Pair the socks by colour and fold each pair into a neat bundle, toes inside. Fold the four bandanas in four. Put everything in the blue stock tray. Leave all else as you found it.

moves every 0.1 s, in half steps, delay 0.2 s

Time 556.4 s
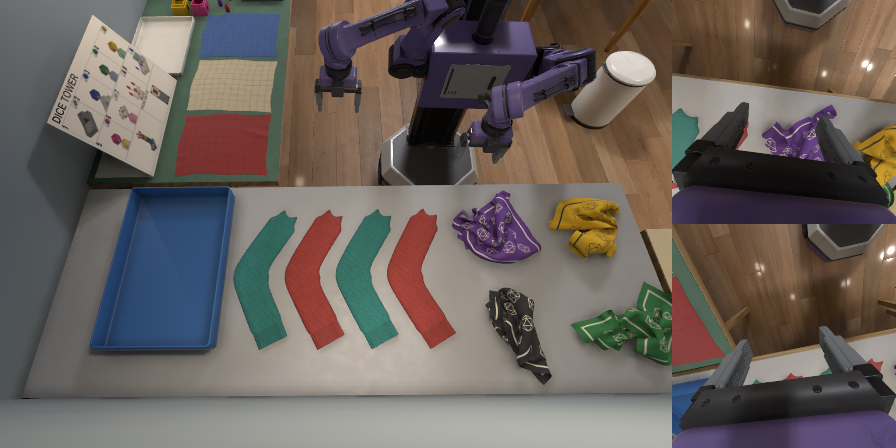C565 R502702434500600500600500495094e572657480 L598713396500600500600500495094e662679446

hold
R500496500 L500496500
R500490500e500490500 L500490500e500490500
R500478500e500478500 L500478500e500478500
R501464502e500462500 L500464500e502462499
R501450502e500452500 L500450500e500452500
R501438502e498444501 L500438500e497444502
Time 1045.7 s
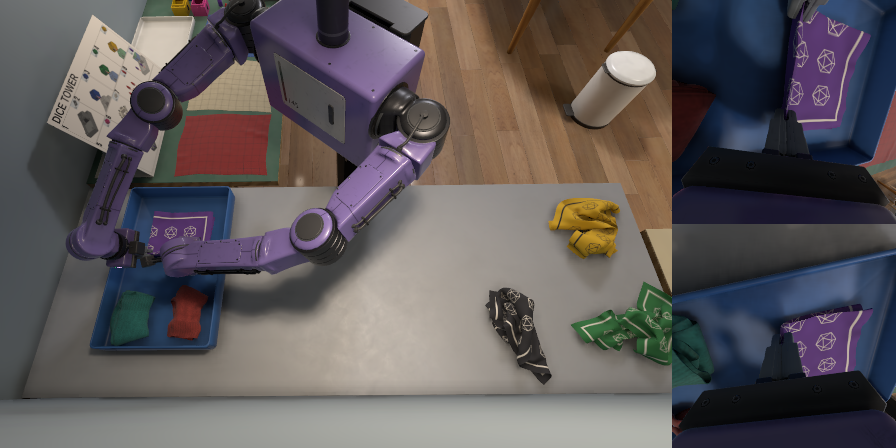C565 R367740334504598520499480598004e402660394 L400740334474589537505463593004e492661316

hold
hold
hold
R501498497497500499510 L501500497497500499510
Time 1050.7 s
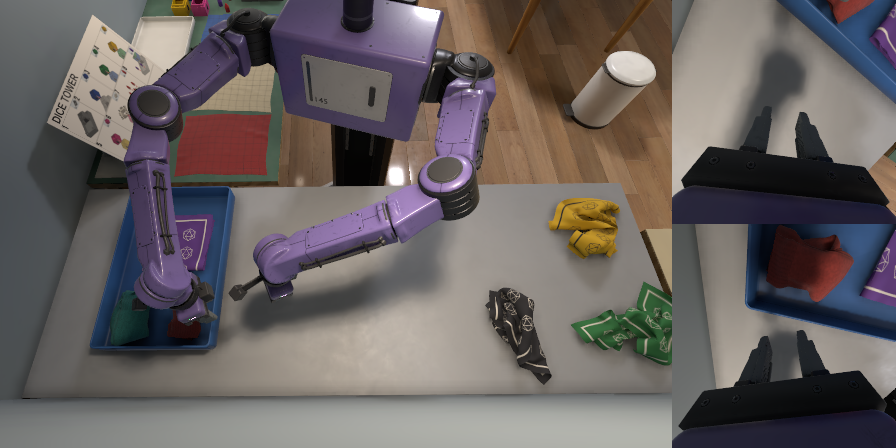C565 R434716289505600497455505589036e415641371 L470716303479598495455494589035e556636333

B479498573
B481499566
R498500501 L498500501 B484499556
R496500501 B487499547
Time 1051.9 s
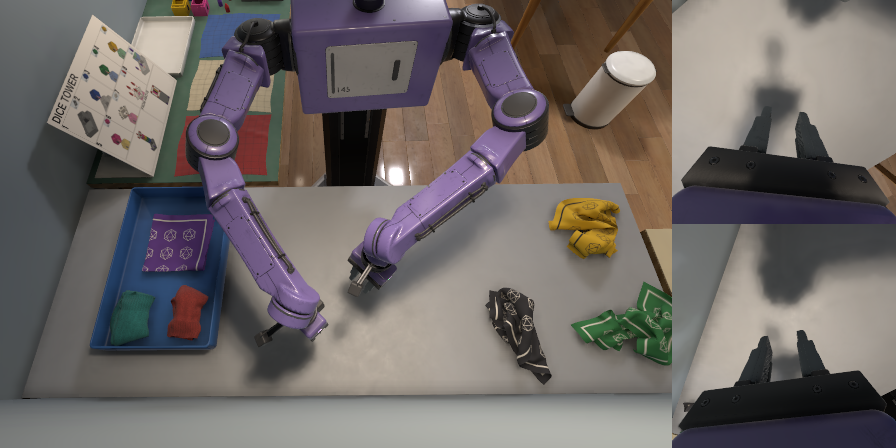C565 R485716284506600499429505570036e441641355 L515716309482598489429495570035e588636364

L520496501501500497500
L542492500501500494500
L575488499500500490500
L600484501499500488503
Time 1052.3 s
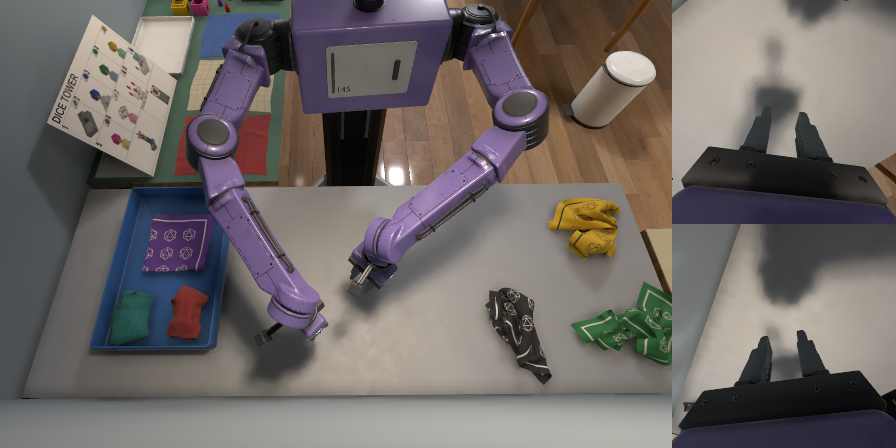C565 R485716284506600499429505570036e441641355 L517716309483598489429495570035e589635364

L620484502500500486500
L632486501501500484500
L635490499501500484500
L637492497501500484500
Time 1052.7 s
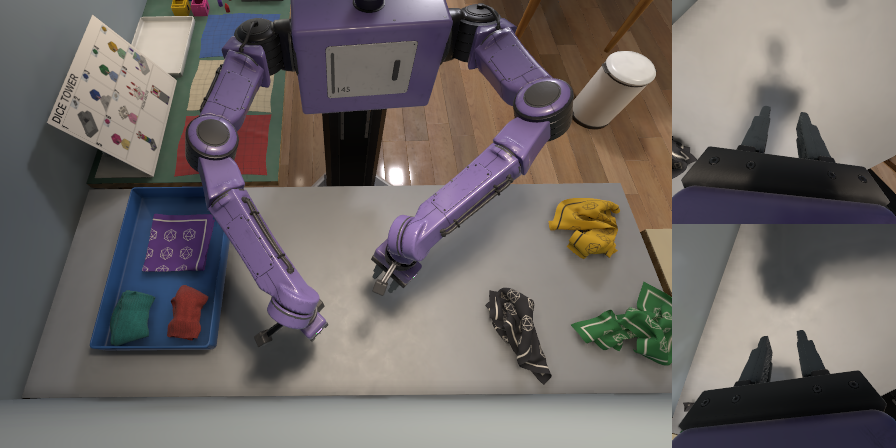C565 R485716284506600499429505570036e441641355 L535713309490599489429501570038e600630367

L637496497501500487500
L637498497502500489500
L636502496503500491500
L635506494502500492500
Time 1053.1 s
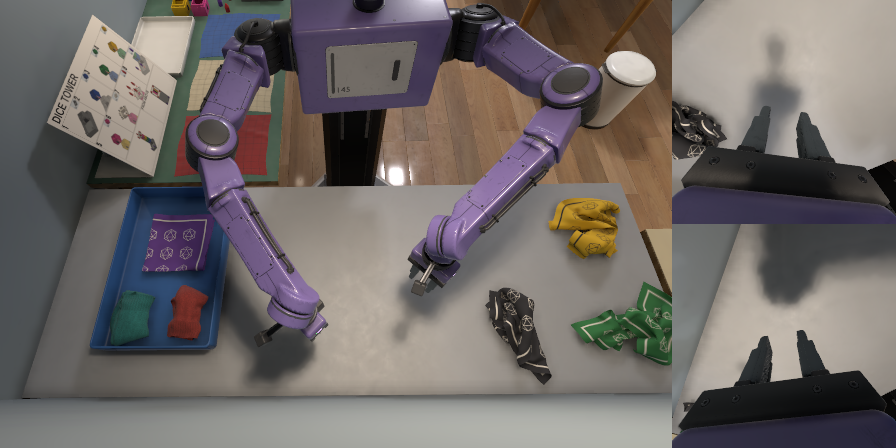C565 R485716284506600499429505570036e441641355 L557712308497599489429506570038e611627372

L635514494503500493500
L632520494503500493500
L632528494
L629534493502500496500
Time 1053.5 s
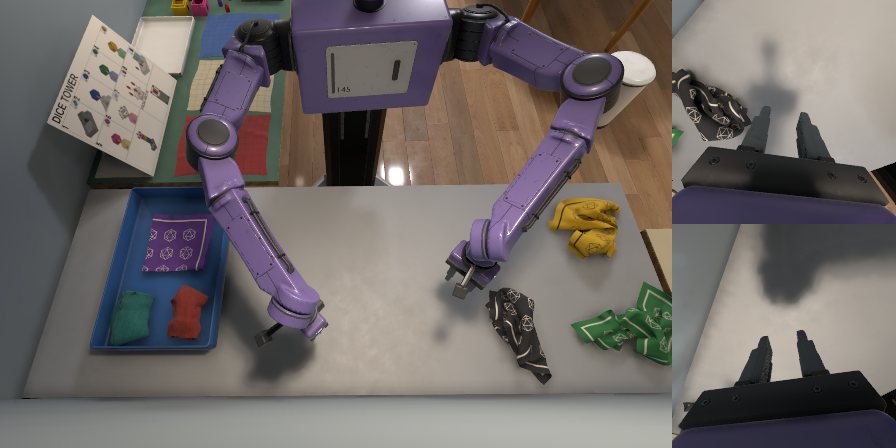C565 R485716284506600499429505570036e441641355 L579714307501600490429508570038e621628378

L625538494502500496500
L616538492502500496500
L598536493
L574528495
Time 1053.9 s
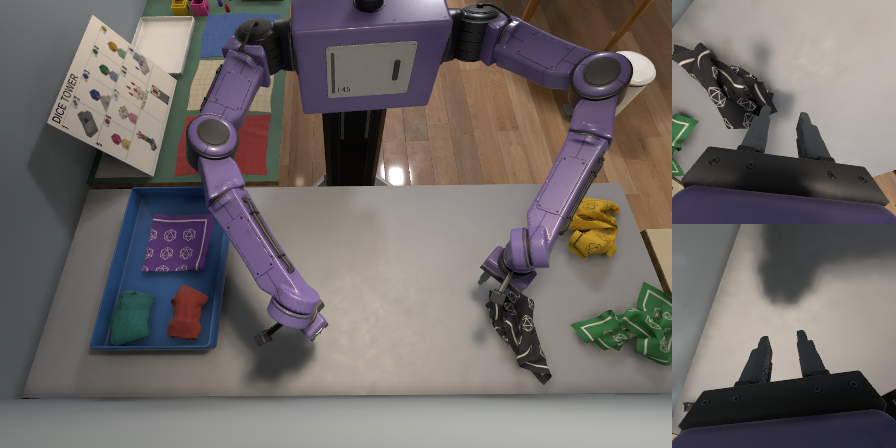C565 R485716284506600499429505570036e441641355 L600720306503600492429508570038e627632382

L547518497
hold
hold
L500500500
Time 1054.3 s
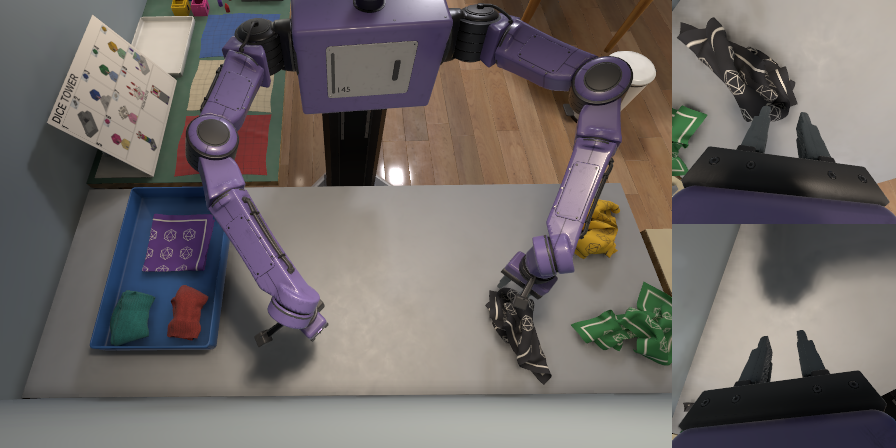C565 R485716284506600499429505570036e441641355 L609724305503600492429508570038e629634383

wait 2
L496504505502502499500
L492508510502506499500
L490516517502510499500
L486522522502512499500
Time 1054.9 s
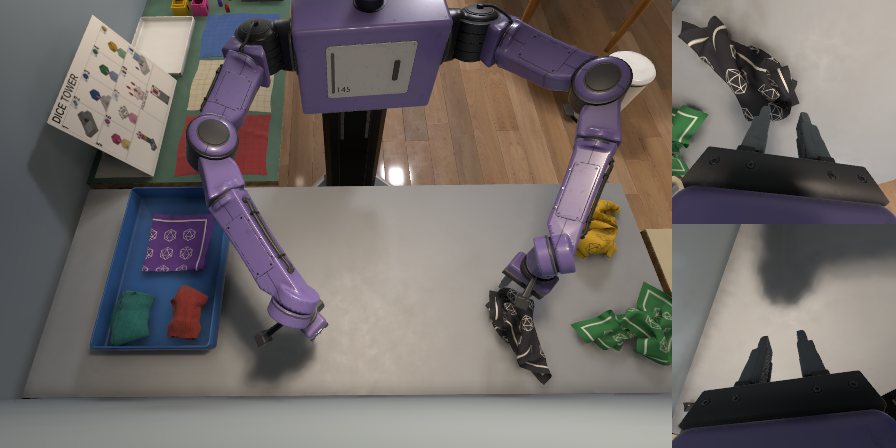C565 R485716284506600499429505570036e441641355 L609724305504600492430508571038e629634383

L487528526502514499500
L485532527501514497500
L487534526501514497500
L487536524501514497500
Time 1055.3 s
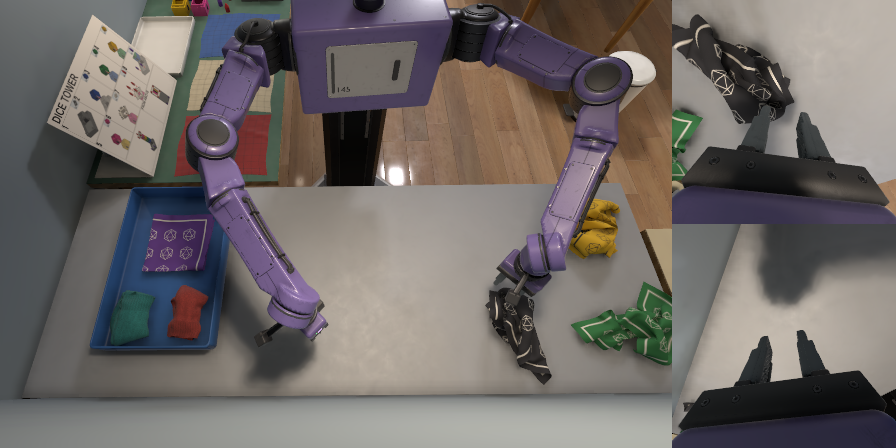C565 R485716284506600499429505570036e441641355 L607727309504600493435508575038e630635384

L489536520502512499500
L489536515
L492536510500506500500
L496538508
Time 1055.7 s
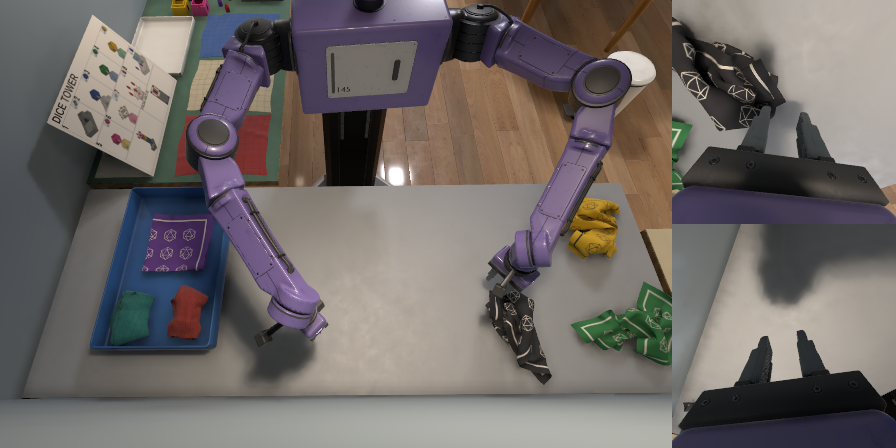C565 R485716284506600499429505570036e441641355 L605733312505600493441509580038e630637383

L498542504
L499544503
L498544501
L502538499
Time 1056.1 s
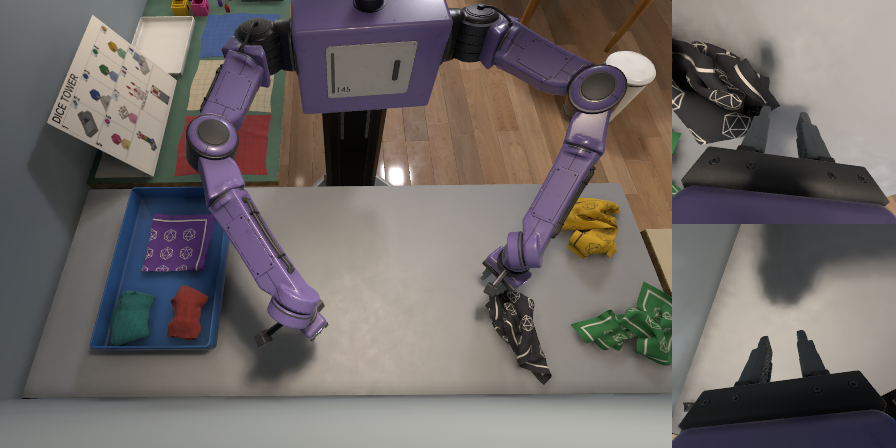C565 R485716284506600499429505570036e441641355 L604740314505600493442509581038e629640382

L506528491
L511518485
L514510481
L512504482
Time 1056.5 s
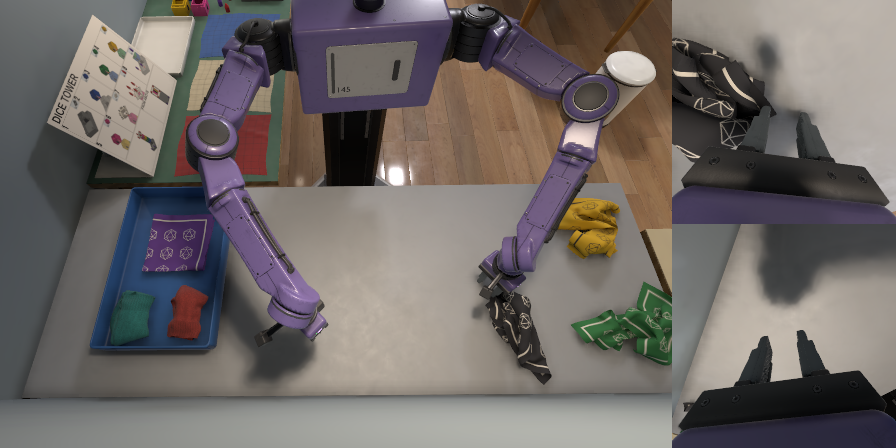C565 R485716284506600499429505570036e441641355 L605746313505600493442509581038e628643381

L508502487
hold
hold
hold
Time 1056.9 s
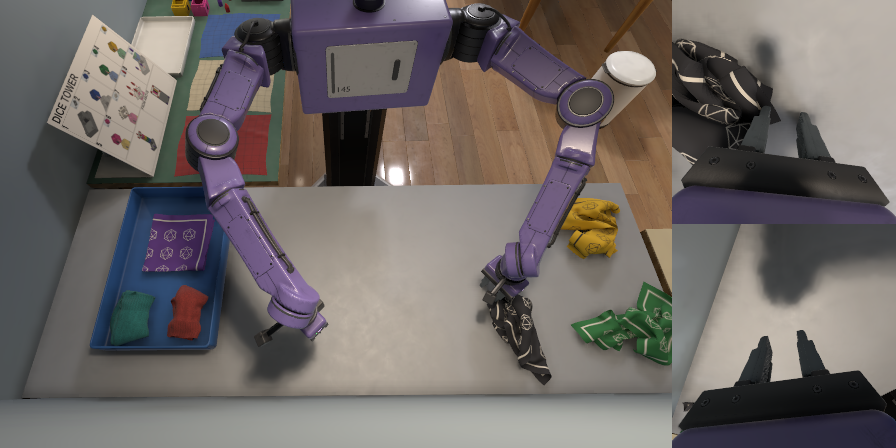C565 R485716284506600499429505570036e441641355 L607747310505600493442508581039e627645380

hold
hold
hold
hold
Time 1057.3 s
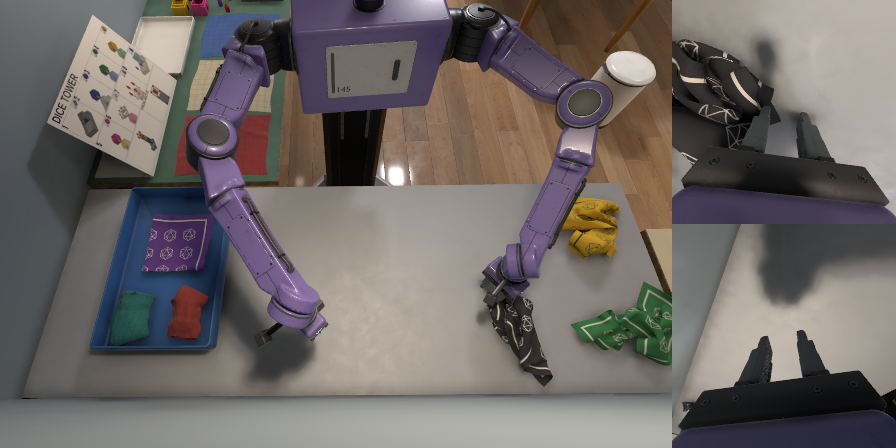C565 R485716284506600499429505570036e441641355 L607747310505600493442509581039e627645380

hold
hold
hold
hold
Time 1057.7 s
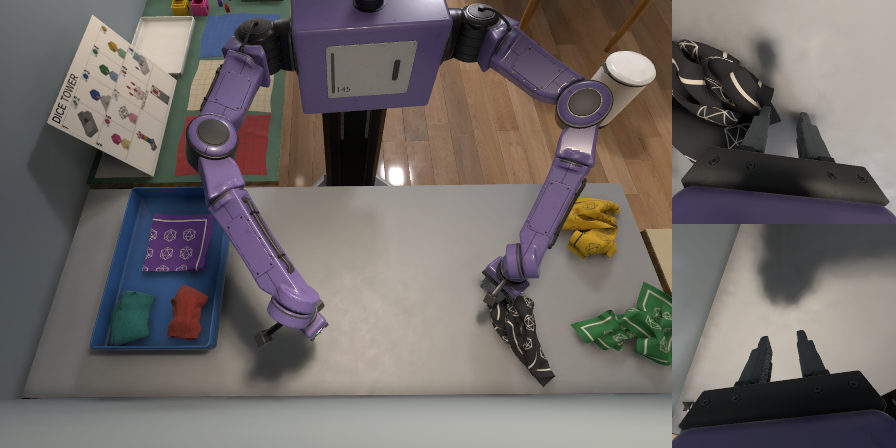C565 R485716284506600499429505570036e441641355 L607747310505600493442509581039e627645380

hold
L500492500
L500484500
L502476499
L503474498
L506480491
L510490486
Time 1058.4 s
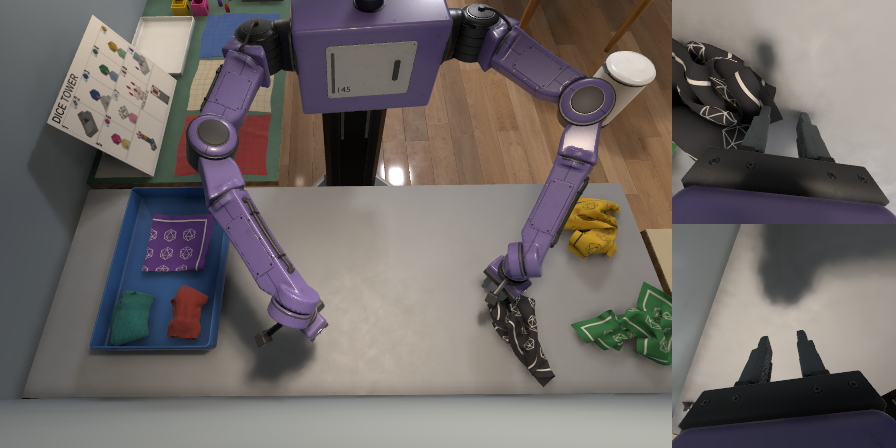C565 R485716284506600499429505570036e441641355 L607744310505600493442509581038e627643380

L510506486
L506520491499500498500
L502524496
L502522499
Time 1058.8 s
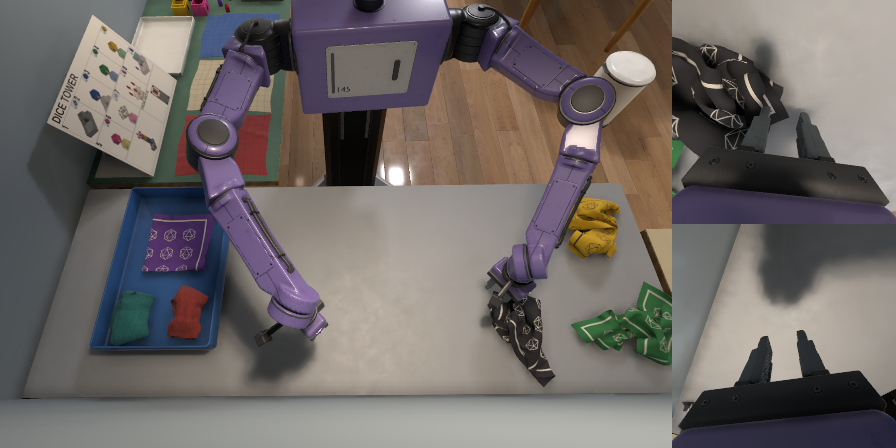C565 R485716284506600499429505570036e441641355 L608743308505600493442509581038e627644380

L502518499497500499500
L500514500
hold
hold
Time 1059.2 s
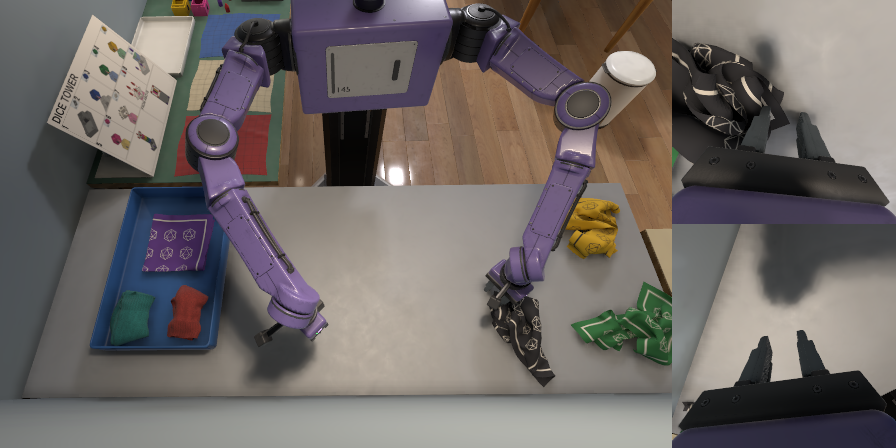C565 R485716284506600499429505570036e441641355 L609747308506599492442510581038e626645379

hold
L502508499500500500494
L502508496499500498489
L506506491
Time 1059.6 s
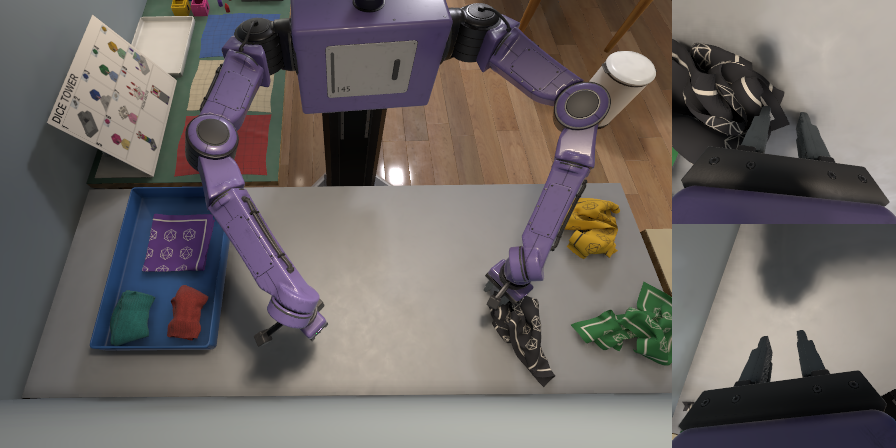C565 R485716284506600499429505570036e441641355 L608747308506600492442510581033e626645379

L506506491499500498493
L508506490
L506506491497500499495
L506506491
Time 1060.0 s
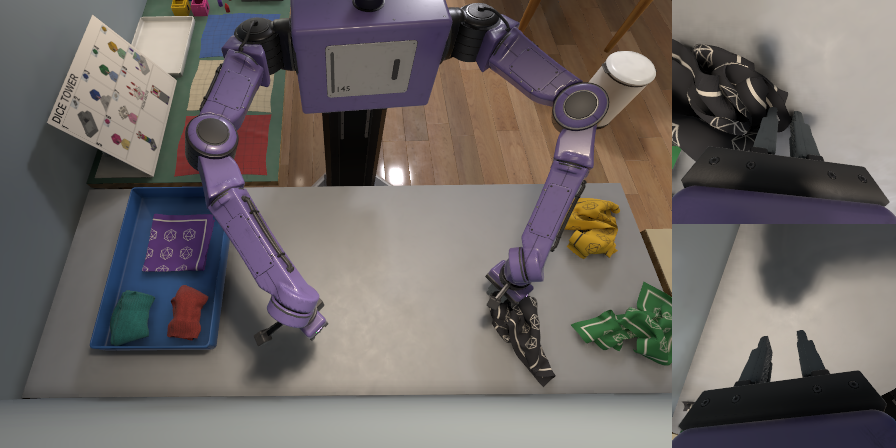C565 R485716284506600499429505570036e441641355 L609747307506599491442511581021e625646379

L506504491497502499494
L506504491
L507506493499500498497
L507506493
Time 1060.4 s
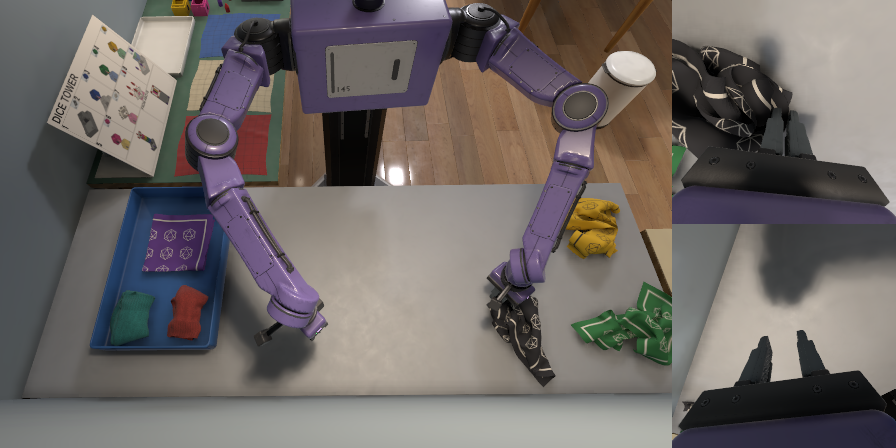C565 R485716284506600499429505570036e441641355 L610747306507599490443512581010e625646379

L505506494499500498495
L507506493
L505506494
L505506494
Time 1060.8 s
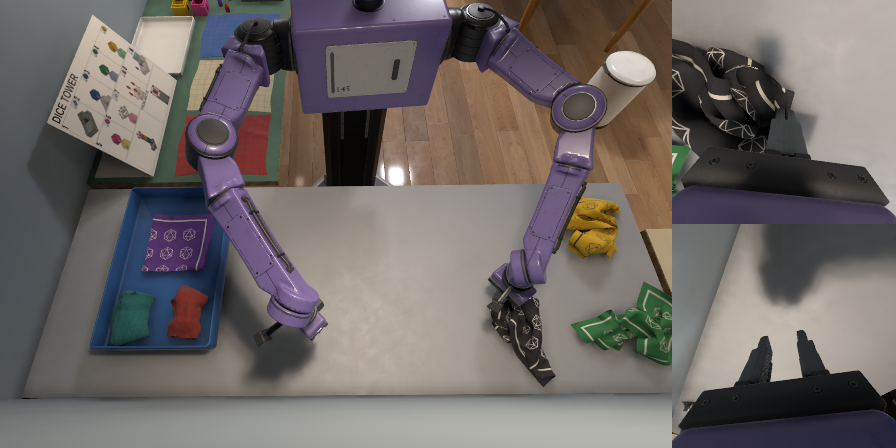C565 R485716284506600499429505570036e441641355 L611747304508599489443513581002e625646378

hold
hold
hold
R497498502500502500500 L502488499
R493496507500506500500 L500468500498500501500
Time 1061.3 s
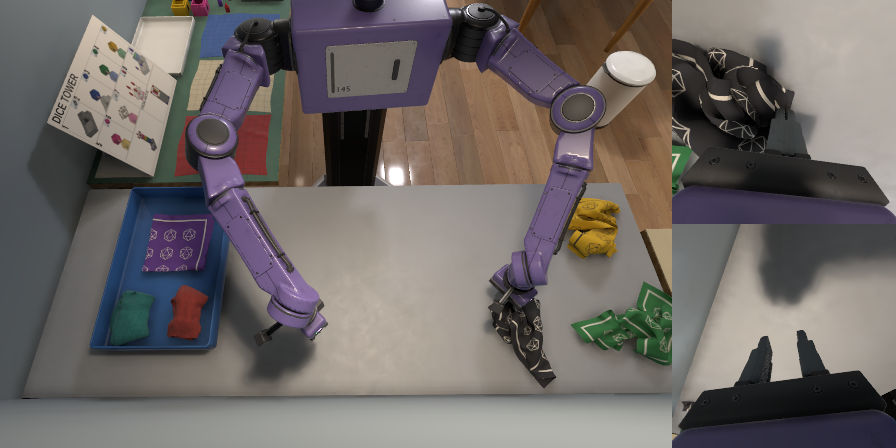C565 R485716284506600499429505570036e441641355 L611747304508599489443514581002e624647378

R486492512499510498500 L500440500
R482488520501512497500 L496414501497502502500
R477484526499514496500 L494396502498504504500
R476484529501514494500 L491386501498506504500
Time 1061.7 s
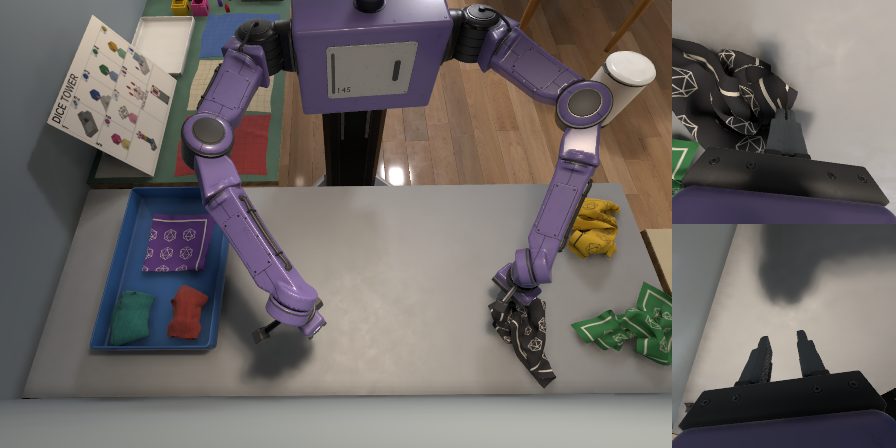C565 R483715285506600498432506573036e438639356 L611739304507599488443514581002e627642380

R474486530501516494500 L490382502501506504500
R474488530502516492500 L488382501501506504500
R473490531502518492500 L486380505501506504500
R471490532502518492500 L483380507499506506500
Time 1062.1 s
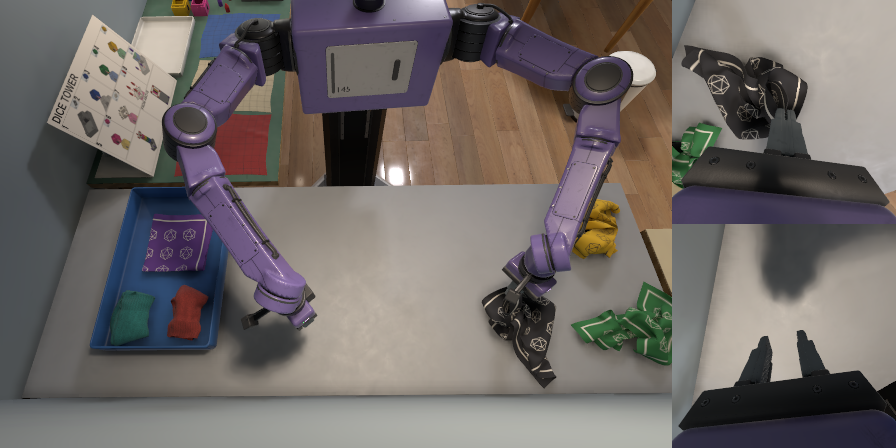C565 R479713290509600497439508579036e430636360 L610720304504599486445514583002e630633385

R471492535502518492500 L478378510499508506500
R471492535502516489500 L474378511500508507500
R472492537504516488500 L469380514500510507500
R471492535503516486500 L467380516500510510500
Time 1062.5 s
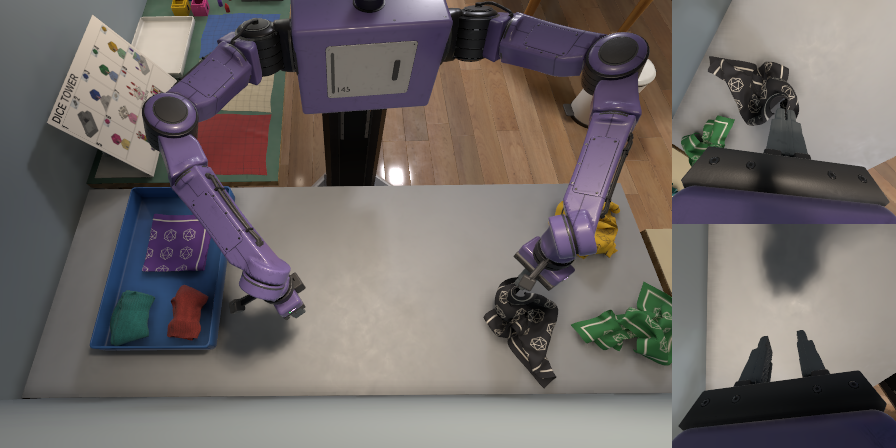C565 R475711296514599497447510584036e421634364 L607701305501599486448513585002e633624390

R472494537503516486500e446506538 L462382519498510508500
R473496538503516486500 L459384518500510510500
R474496540504516488500 L455388519500512507500
R476496539505518487500 L454392517501512509500
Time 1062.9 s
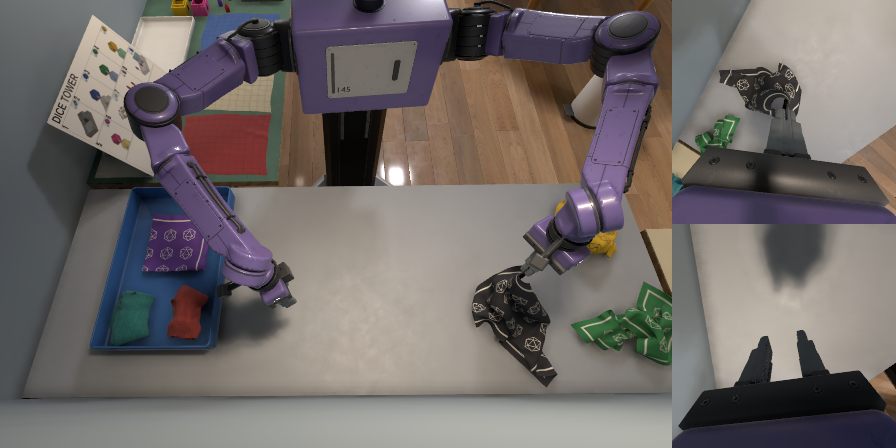C565 R470710301521598496456513589036e412634370 L601682308495599485452511587002e633618394

R476498539505518487500 L450396515501512509500
R477500538507518485500 L445396516501512509500
R477500540507516485500 L437394517501512509500
R478500542509516484500 L429392517500514510500
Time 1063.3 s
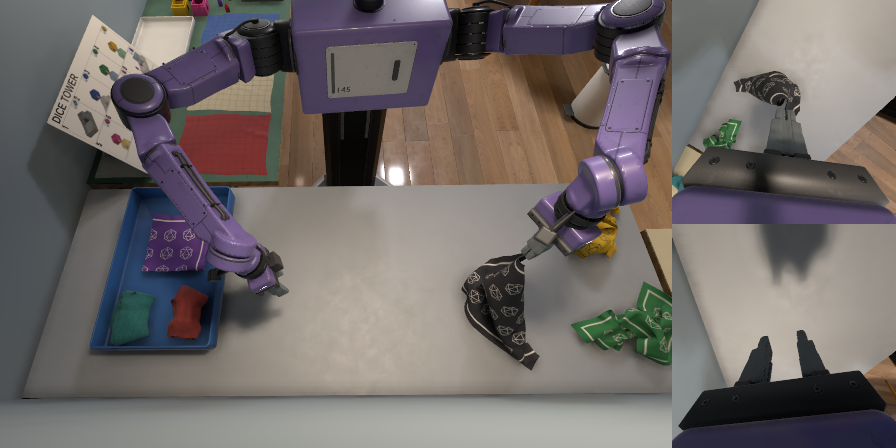C565 R466710308528596496466514593036e405635377 L593664311489598486458509590002e631612396

R476500543509516484500 L419394517501514512500
R478500542509518484500 L415398518501514512500
R481500540509518484500 L409406517502514510500
R486500539509516484500 L405414517502514510500
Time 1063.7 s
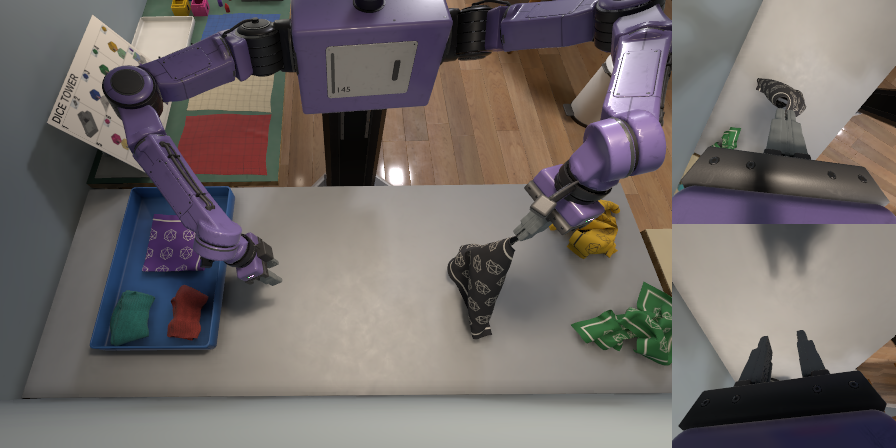C565 R463710314536593497477512596036e399637384 L581647313483598487464506593002e626606396

R489502537510516483500 L401430515501514512500
R491500533509516484500 L399444516500514510500
R495500528509514484500 L397460516500512510500
R499500523509514484500 L395472514500512510500
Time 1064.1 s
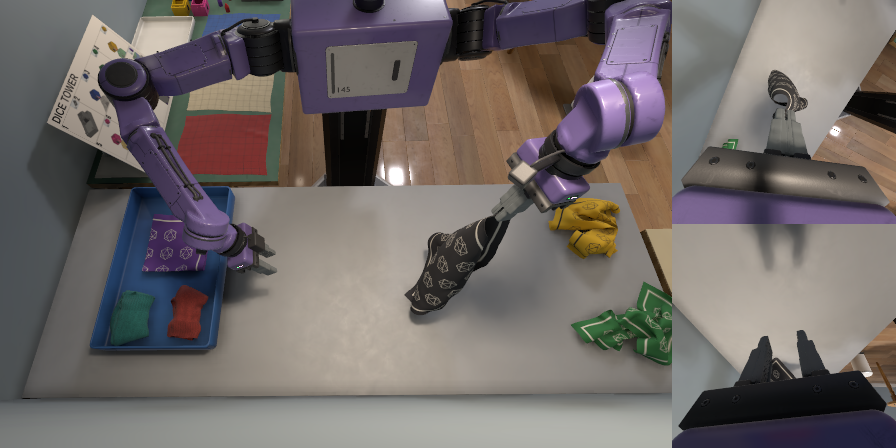C565 R460710320544590497487509599036e394639391 L565634316476597489471504596002e619601393

R501500519509512484500 L391480515500512510500e456486479
R500500517507514485500 L387484513498512511500
R501500516507512485500 L383488513498512511500
R500500517507512485500 L378490514497512509500
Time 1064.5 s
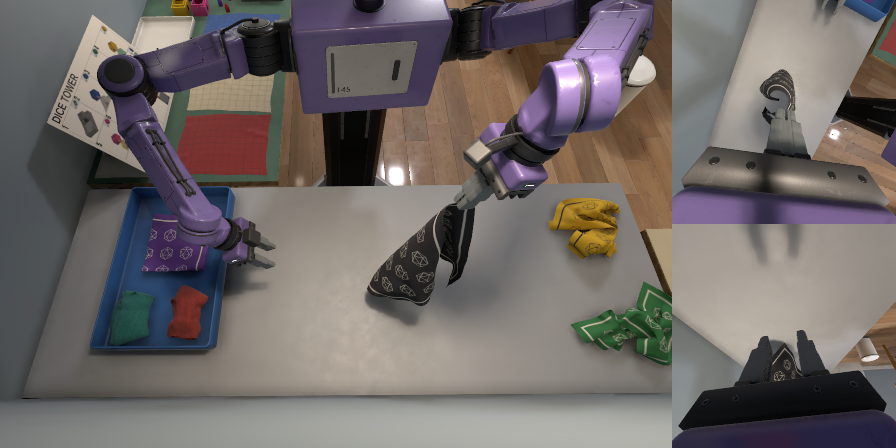C565 R460710324552586498495506600036e392641396 L548630318471595491478503597002e612598389

R500500514507510485500 L380492513498512508500
R500500510505510487500 L386492511498510508500
R500500507505508489500 L402496510498508508500
R501500504504506492500 L422498508497506507500
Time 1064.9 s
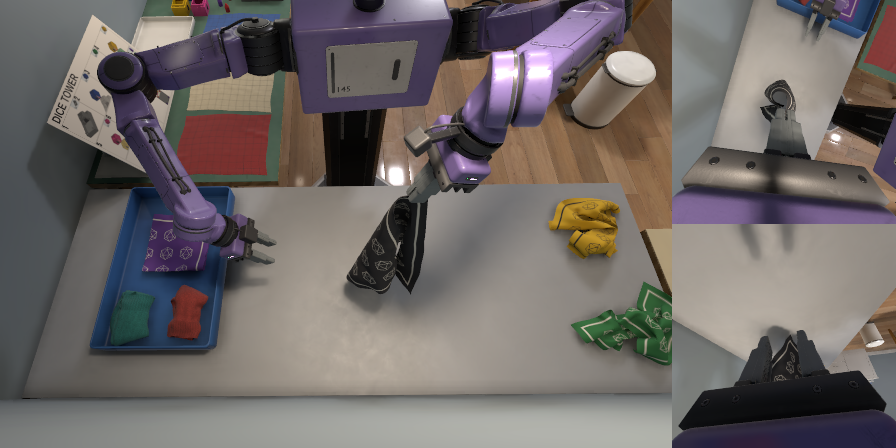C565 R460710326558581497502502600036e390642399 L528629320466594492484503599002e602598385

R501500502503504493500 L452500504
hold
hold
hold
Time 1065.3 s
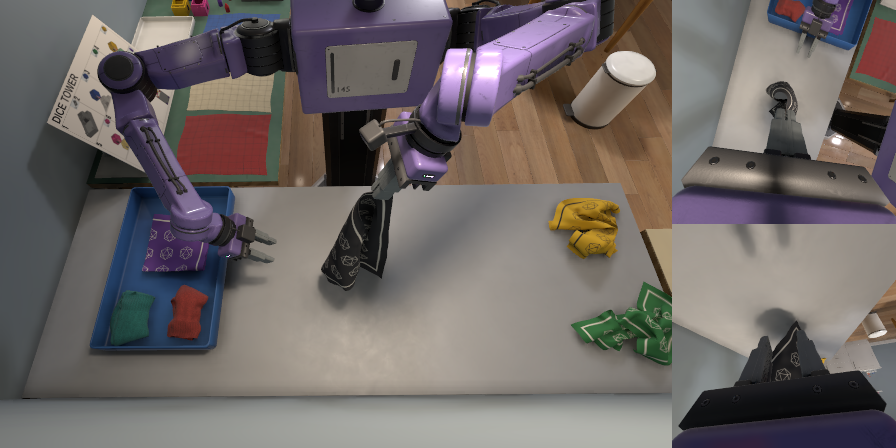C565 R460710327562579497505500600036e390643400 L518628321464593492486503599002e597598383

hold
hold
hold
hold
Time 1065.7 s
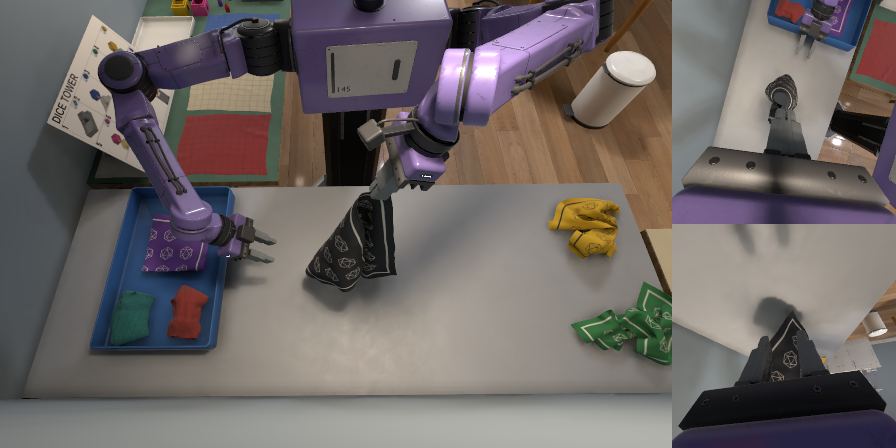C565 R460710327562579497505500600036e390643400 L518629321463593492486503599002e597598383

hold
L500498500500502500500
hold
hold
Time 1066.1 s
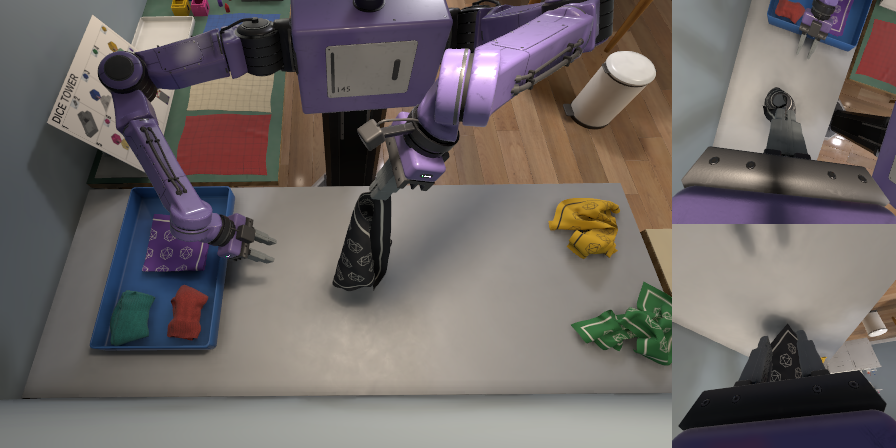C565 R460710327562579497505500600036e390643400 L518629321463593492486503599002e597598383

hold
hold
hold
hold
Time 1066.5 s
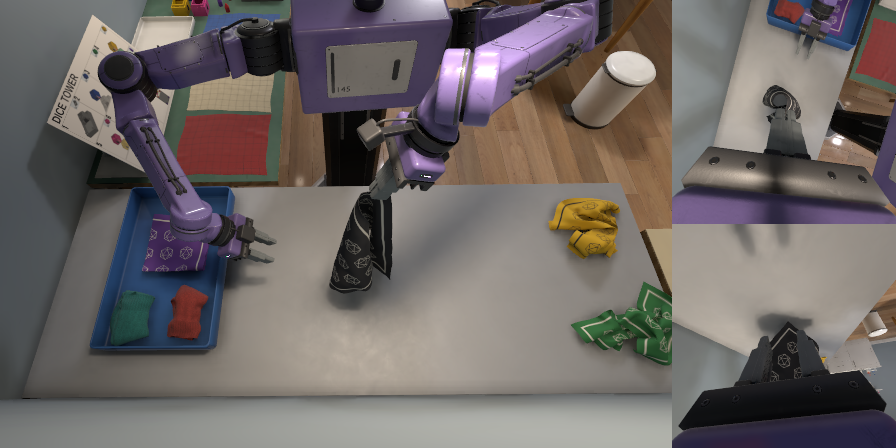C565 R460710327562579497505500600036e390643400 L518628321463593492487503599002e596598382

hold
hold
hold
L501500502
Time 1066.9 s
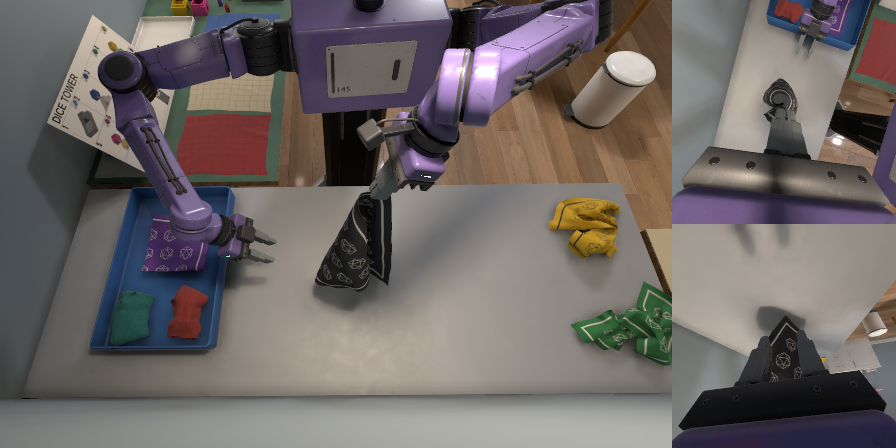C565 R460710327562579497505500600036e390643400 L518628321463593492487503599002e596598382

hold
hold
hold
hold
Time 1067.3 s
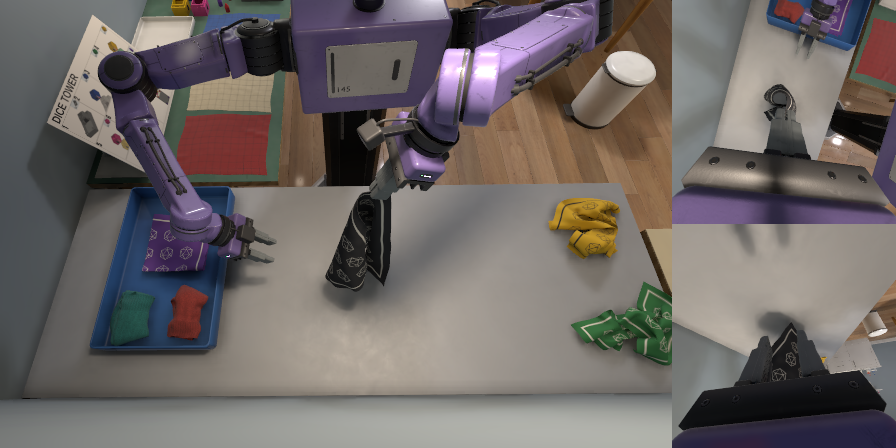C565 R460710327562579497505500600036e390643400 L518628321463593492487503599002e596598382

hold
hold
hold
hold
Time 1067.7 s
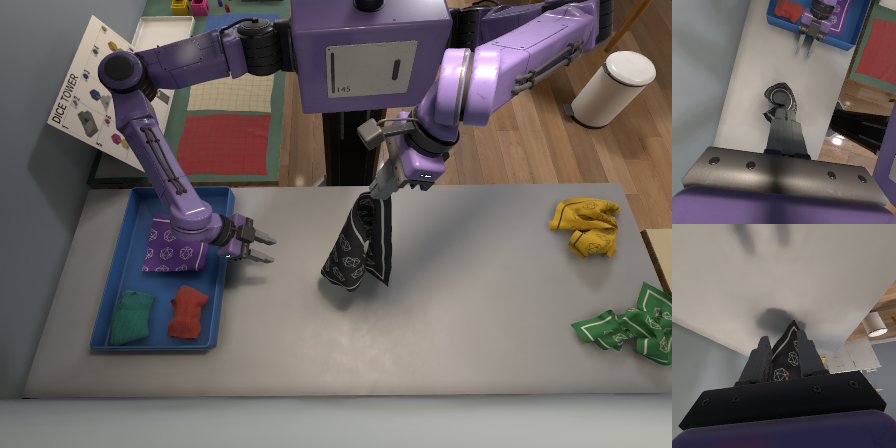C565 R460710327562579497505500600036e390643400 L518628321463593492487503599002e596598382

hold
hold
hold
hold
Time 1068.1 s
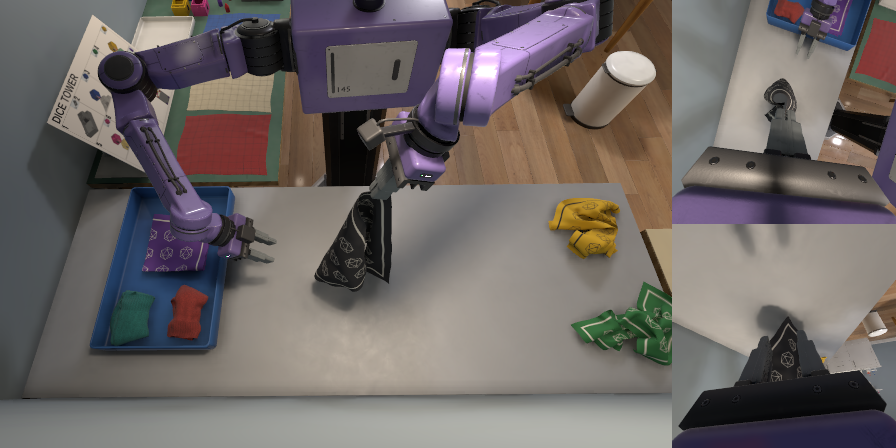C565 R460710327562579497505500600036e390643400 L518628321463593492487503599002e596598382

hold
hold
R501500502 L502500499502492499500
R502500503501500497500 L503498501502484499500
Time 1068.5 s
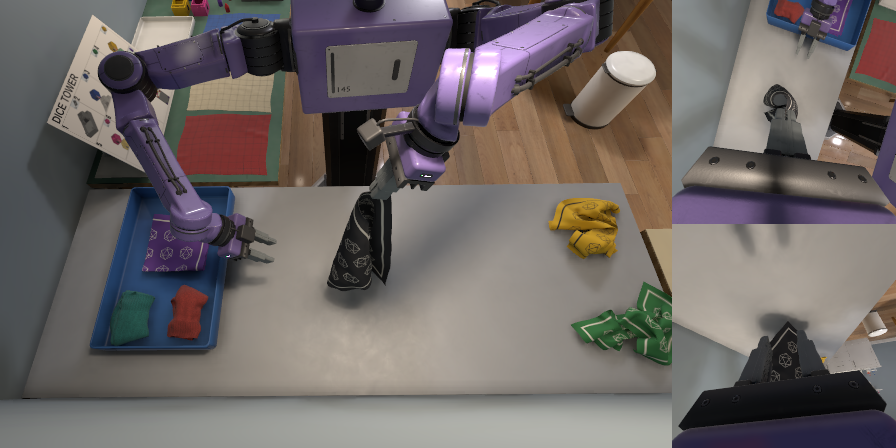C565 R460710327562579497505500600036e390643400 L518628321463593492487503599002e596598382

R503500505499502496500 L504498499502474496500
R503500508501502494500 L506496501502466496500
R506500508500502493500 L508496502504460495500
R506502508500502493503 L508496502504456495500
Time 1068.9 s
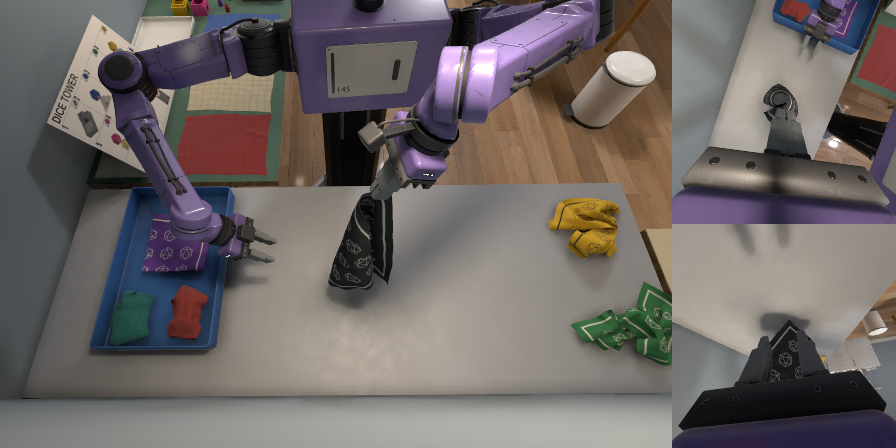C565 R461710327563577496506500600036e389643401 L518628321466593489475502597002e596597384

R507502510499504491500 L510496500505452497500
R506502508499504491500 L509496499505452497500
R507502510499504491500 L509496499505450497500
R507502510499504491500 L510496500505452497500e488480518
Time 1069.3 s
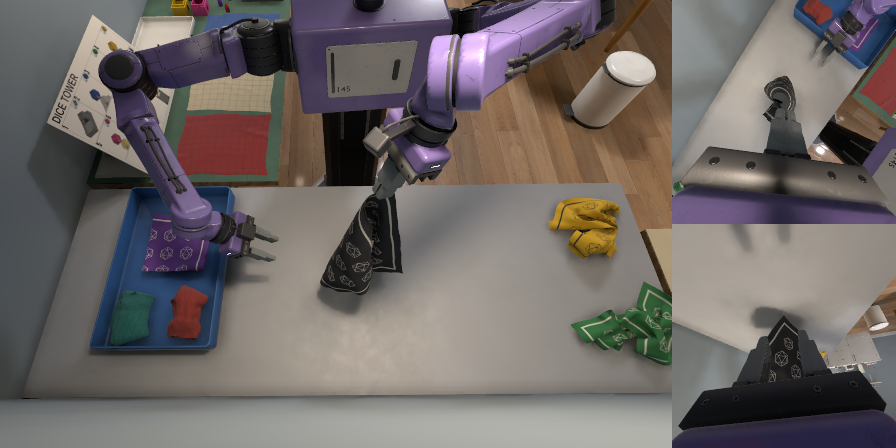C565 R462710329567574495508500600039e389644403 L520628321472594483451501587002e596594386

R508502509499504491500 L510498500503450498500e488480518
R508502509500504490500 L510498500504452499500e488482518
R508502509500504490500 L510498500504450499500
R508502509499504491500 L510498500504452499500
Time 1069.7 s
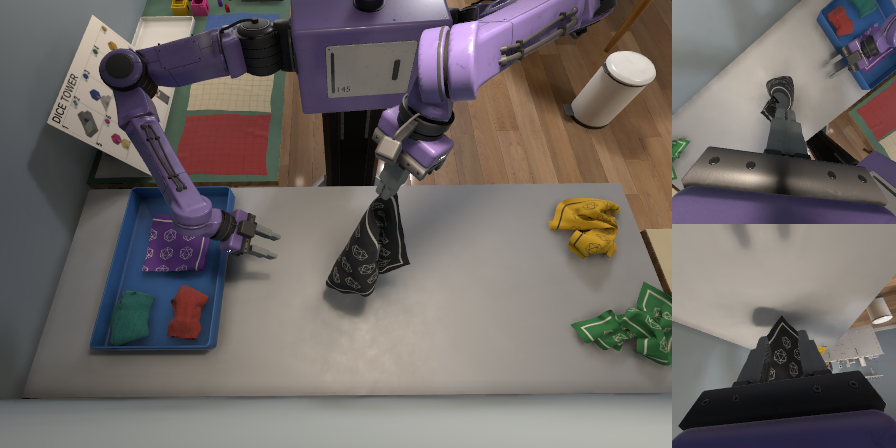C565 R463711330570571493510500600039e388645405 L521627321478595479429500571002e594591388

R508502509499504491500 L509498499506450498500
R508502509499504491500 L507500500507452500500
R508502509500504490500 L509498499507450500500
R510502510499504491500 L510500500507450500500
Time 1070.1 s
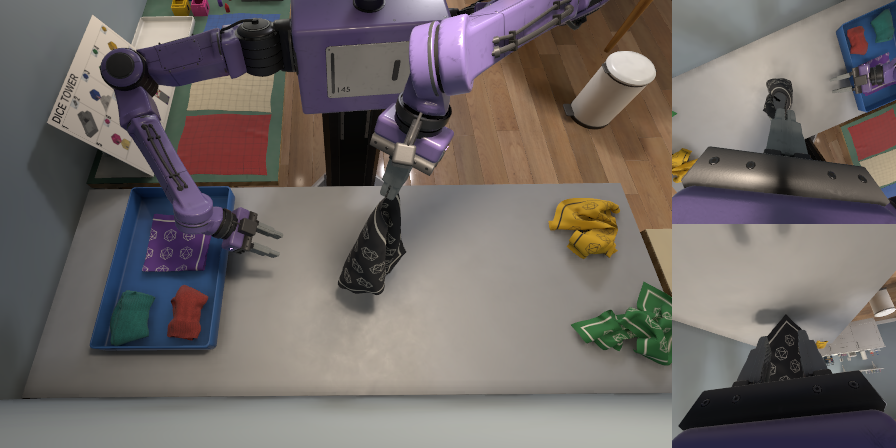C565 R464711331573567491512500599039e388646407 L523627321485596477413498549002e591589390

R510502510499504491500 L510500500506450498500
R510502510498504490500 L510500500506450498500
R510500510498506490500 L510500500506450498500
R510500510498506490500 L510500500506450498500
